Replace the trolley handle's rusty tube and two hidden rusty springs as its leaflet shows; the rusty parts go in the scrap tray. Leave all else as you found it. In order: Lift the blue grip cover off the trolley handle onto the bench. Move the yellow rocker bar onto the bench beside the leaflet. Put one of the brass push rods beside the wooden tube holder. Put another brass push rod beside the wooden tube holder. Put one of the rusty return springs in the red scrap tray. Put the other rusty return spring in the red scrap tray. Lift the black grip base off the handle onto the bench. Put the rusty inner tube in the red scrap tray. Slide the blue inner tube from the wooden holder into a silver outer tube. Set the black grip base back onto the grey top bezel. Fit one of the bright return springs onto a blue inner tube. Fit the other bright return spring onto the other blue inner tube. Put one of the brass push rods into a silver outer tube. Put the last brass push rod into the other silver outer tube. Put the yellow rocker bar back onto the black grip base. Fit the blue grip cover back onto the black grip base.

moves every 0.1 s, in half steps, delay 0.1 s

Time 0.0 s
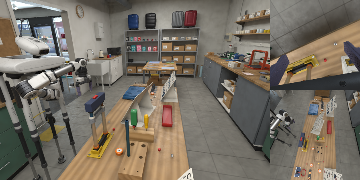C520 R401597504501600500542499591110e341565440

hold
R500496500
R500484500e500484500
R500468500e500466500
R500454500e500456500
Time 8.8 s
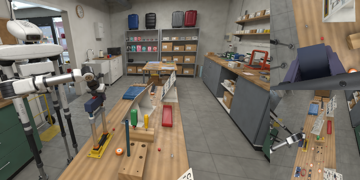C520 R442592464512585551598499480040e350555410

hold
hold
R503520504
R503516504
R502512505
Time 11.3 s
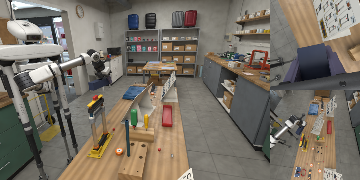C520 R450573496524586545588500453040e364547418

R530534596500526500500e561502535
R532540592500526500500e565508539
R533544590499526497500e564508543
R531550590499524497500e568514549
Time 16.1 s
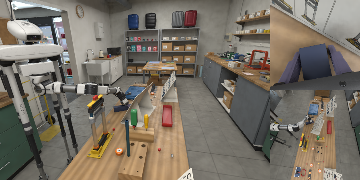C520 R483665573549586515531499405052e418584486

R489404482495486506500
R482398467492480507500
R476402456489478508500
R476404447490476511500
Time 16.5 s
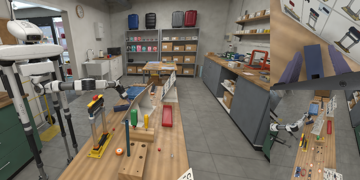C520 R480646569545588517539497408052e417573479

R474408442490476511500
R472412436490478511500
R471414434490478511500
R470416431490478511500
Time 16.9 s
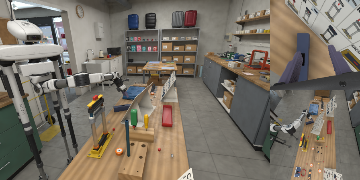C520 R474626556536591517555494417052e412560466

R472420427491478509500
R472424423491478509500
R470426418491480509500
R469430415491480509500
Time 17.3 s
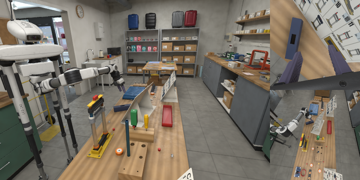C520 R468608541528595517568493427052e404552454

R469432415491480509500e465500446
R469436410491480509500e467510447
R471442407491482509500
R470446404491482509500
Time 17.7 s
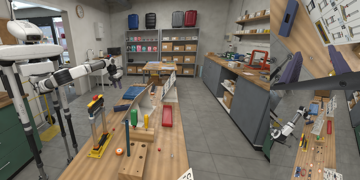C520 R461594523520597514579492439052e396550442

R469448402492482507500
R470452398492482507500
R469458397494482508500
R469464395494484508500
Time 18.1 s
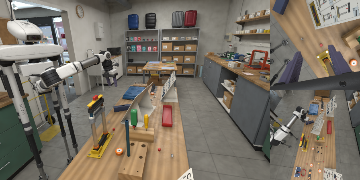C520 R454583502514598511587493450052e385547432

R468468393492484507500
R469472391492484507500
R469478391492484507500e448492469
R469486391494484508500e449494472
